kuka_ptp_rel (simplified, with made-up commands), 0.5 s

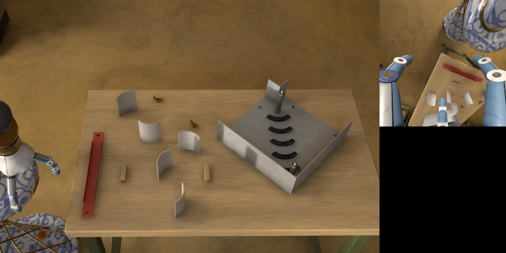R joints 23 -11 -2 110 0 81 -114, 330 -124 1158, 0 0 -100, 0 100 0, 130, tips 0 -73 147, 63 36 147, -63 36 147. Torso joints 527. Base. Camera 775 -688 2141, -4 62 -79, 100 8 1

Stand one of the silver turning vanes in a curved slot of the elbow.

GRIP(96.1)
SET_thumb({thumb_x 0.0, thumb_y 9.8, thumb_z -0.1})
SET_index({index_x -14.9, index_y -8.5, index_z -0.1})
SET_middle({middle_x 14.9, middle_y -8.5, middle_z -0.1})
